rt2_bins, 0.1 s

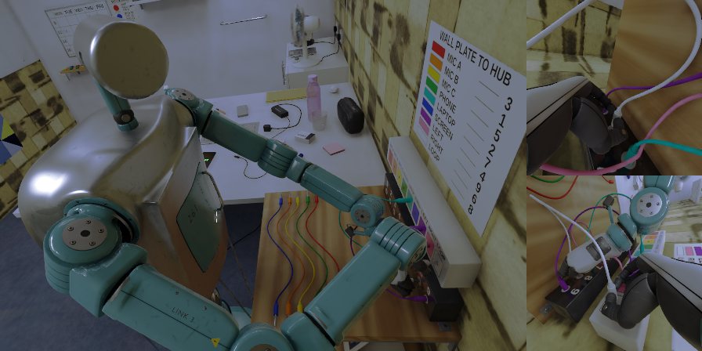R 625 -78 175, 59 -9 -81, -3 99 -13, 2, tips 19 34 107, 19 58 108, 6 45 63. L 624 -32 32, 58 7 -81, 5 99 12, 2, tips 19 -33 108, 18 -56 109, 6 -45 63. Base. Camera 395 -504 778, -16 78 -60, 99 8 -15

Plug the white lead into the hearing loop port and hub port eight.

0 129 128 128 128 128 128 255 128 128 128 128 128 128 128 128 128 129 128 128 128 128 128 255 128 128 128 128 128 128 128 128 128 128 128 128
